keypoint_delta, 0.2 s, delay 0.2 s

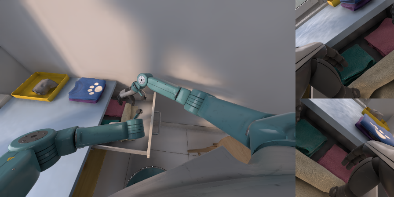R -133 575 369, -9 99 -13, -99 -8 8, 55, tips 15 12 124, 21 82 125, 4 81 125. L -153 575 201, -2 98 17, 99 4 -11, 54, tips 15 -12 125, 21 -81 125, 5 -81 125. Base. Head -20 54. Camera 1247, 0 81 58, 100 0 0

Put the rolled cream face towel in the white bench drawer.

R499498500506501499497502499t500498500i500502500m500502500 L499498501506500499497501500t500502500i500498500m500498500 B500500500
